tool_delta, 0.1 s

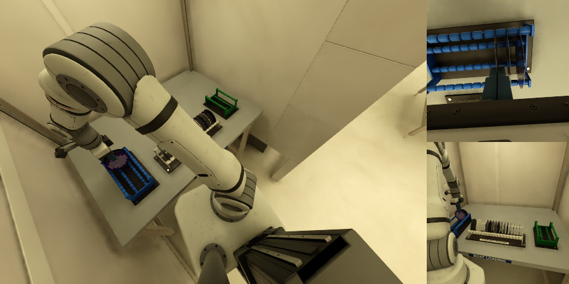R -436 554 279, 0 100 -1, -73 0 68, 0. Camera 682, 0 84 55, 100 0 0

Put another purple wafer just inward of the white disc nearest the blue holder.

R500500452
